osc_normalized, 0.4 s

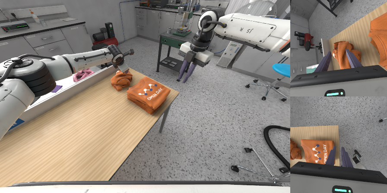R 570 -206 212, 5 6 -100, -76 -65 -8, 22. L 780 157 147, 68 4 -73, -58 -57 -58, 62. Base. Head 0 49. Camera 148 0 546, 66 0 -75, 0 -100 0

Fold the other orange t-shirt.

[0.000, 0.000, 0.000, 0.000, 0.000, 0.000, 0.66, 0.016, 0.044, -0.056, -0.222, -0.045, 0.155, 0.03, 0.000, 0.000, 0.000, 0.000, 0.000]
